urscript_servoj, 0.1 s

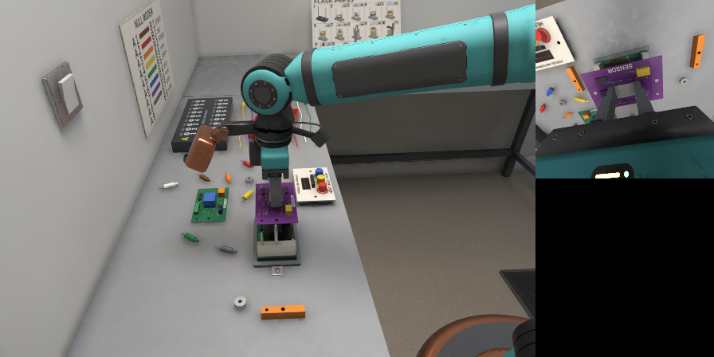R joints -1 -2 105 0 77 -21, 635 11 927, 0 0 -100, -37 93 0, 31. Base. Camera 422 576 1372, 31 -77 -56, -94 -35 -4
servoj([-0.0198, -0.0295, 1.8331, -0.0008, 1.3361, -0.3611])
rq_move(184)
set_base([0.000, 0.000, 0.0000])

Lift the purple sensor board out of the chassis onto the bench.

servoj([-0.0605, -0.0996, 1.8679, -0.0009, 1.3724, -0.3204])
rq_move(206)
set_base([0.000, 0.000, -0.0003])
